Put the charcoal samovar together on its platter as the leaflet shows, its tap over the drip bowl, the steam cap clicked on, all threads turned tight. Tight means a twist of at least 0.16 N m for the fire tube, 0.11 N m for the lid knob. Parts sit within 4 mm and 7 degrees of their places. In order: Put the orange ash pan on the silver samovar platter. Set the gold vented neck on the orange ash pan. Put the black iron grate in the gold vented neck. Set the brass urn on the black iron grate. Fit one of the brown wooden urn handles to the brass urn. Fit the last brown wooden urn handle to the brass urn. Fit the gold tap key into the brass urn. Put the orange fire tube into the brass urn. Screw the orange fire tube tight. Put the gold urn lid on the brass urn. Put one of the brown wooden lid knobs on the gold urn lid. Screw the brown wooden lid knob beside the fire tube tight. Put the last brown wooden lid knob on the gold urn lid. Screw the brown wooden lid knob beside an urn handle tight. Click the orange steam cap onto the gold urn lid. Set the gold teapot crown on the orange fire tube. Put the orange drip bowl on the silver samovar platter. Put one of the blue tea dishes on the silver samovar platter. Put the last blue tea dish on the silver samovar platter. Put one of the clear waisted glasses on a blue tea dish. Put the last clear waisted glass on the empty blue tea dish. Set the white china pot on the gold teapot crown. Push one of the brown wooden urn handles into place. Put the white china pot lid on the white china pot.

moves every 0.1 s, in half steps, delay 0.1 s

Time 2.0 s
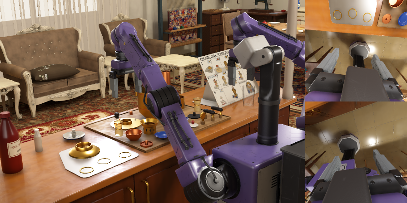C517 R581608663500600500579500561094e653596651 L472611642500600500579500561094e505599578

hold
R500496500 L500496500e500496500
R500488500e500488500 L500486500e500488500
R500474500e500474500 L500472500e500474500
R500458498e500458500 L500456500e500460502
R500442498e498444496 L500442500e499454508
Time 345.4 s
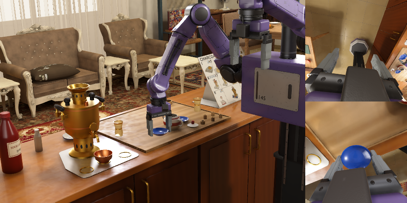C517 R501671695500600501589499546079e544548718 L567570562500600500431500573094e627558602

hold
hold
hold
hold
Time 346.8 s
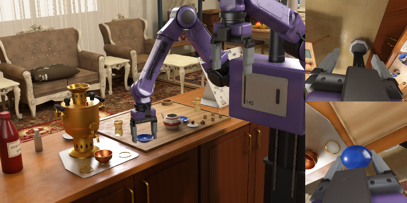C517 R482671674500600500590500543079e529548701 L549570545500600500431500572094e612558587

B560500500
B552500500
B540500500
B526500500
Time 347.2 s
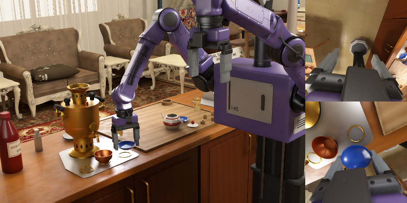C517 R465671658500600500590500543079e511548684 L533570529500600500431500572094e595558570

B512500500
hold
hold
hold
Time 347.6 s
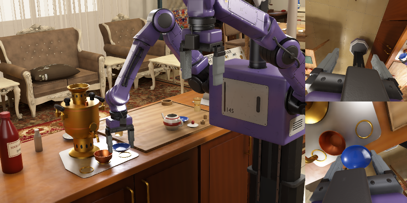C517 R462671655500600500590500543079e506548679 L530570526500600500431500572094e590558565

hold
hold
hold
hold
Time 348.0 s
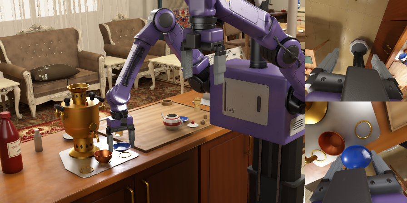C517 R462671655500600500590500543079e506548680 L529570526500600500431500572094e590558566

hold
R495496486500504500500
R485492465500508500500
R471486436500516500500
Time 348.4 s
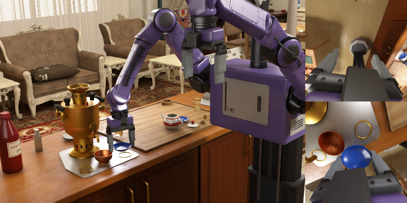C517 R462671655500600500590500543079e506548679 L530569527500600500431500572094e590558566

R457482415500522500500
R439476404500528500500
R419474410500532500500
R399476436500534500500
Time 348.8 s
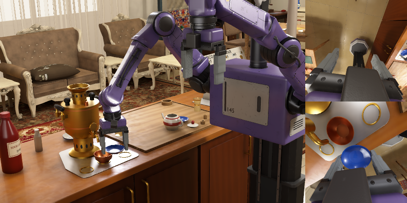C517 R455668643500600500595500532079e505551672 L530569526500600500431500572094e590558566

R383480467498534502500e452548478
R381488497498530502500
R393494512498526502500
R419510516500518502500
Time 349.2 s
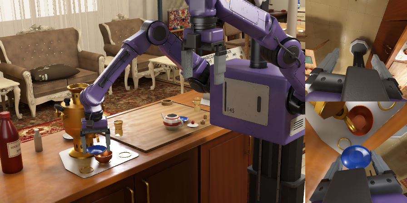C517 R438665637500600500599500515079e499558666 L530569526500600500431500572094e590558566

R447524512500512502500
R472530506
R488528503
R496518500
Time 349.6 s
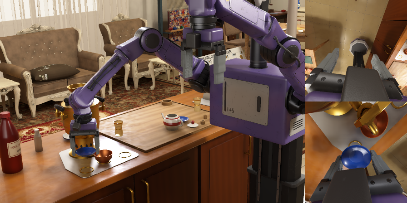C517 R429668639500600500600500508079e493564666 L530569526500600500431500572094e590558566

hold
hold
hold
hold
hold
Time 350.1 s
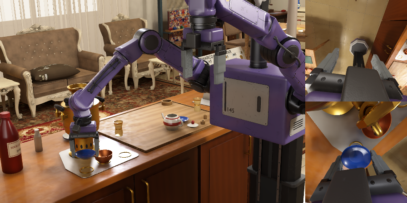C517 R429670639500600500600500508079e492566665 L530569526500600500431500572094e590558566

R500516500
R500532498
R500550498
R500558498
R500554498
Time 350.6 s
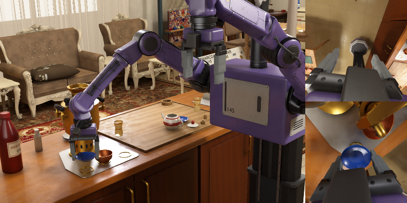C517 R429674638499600500600501508079e491568664 L530569526500600500431500572094e590558566

R500542498
R500528498
R500520500
R502518500
